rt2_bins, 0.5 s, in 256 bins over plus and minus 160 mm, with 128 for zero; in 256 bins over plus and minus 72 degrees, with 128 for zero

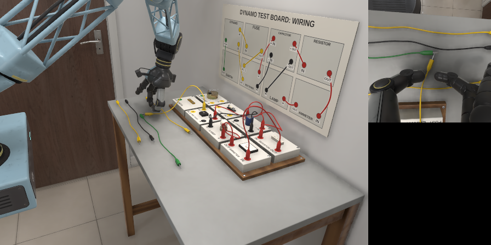R 615 337 35, -25 8 -96, 8 99 7, 18, tips 0 -22 158, 30 125 157, 0 20 160, -30 123 158. Camera 241 -652 503, 42 79 -46, 89 -46 0

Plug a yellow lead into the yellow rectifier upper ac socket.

0 119 132 117 128 128 119 225 128 128 128 128 128 128 128 128 128 128 128 128
